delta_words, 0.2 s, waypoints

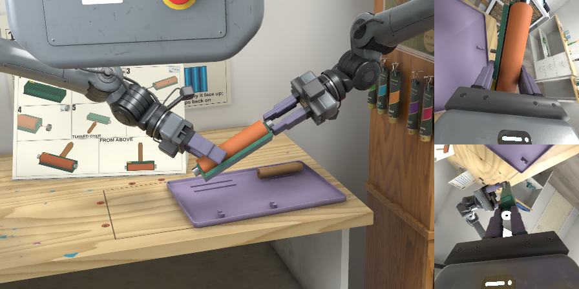R 95 411 1305, -86 42 -28, 50 61 -61, 21. L -17 472 1274, 82 49 -29, 1 -53 -85, 52. Base. Camera 1444, -1 33 94, 100 4 0

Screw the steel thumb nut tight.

R up 1 tipnear 25 cw 12 tipright 8 close 6 L up 1 away 1 tipaway 7 ccw 4 tipleft 3 close 40 B500500500
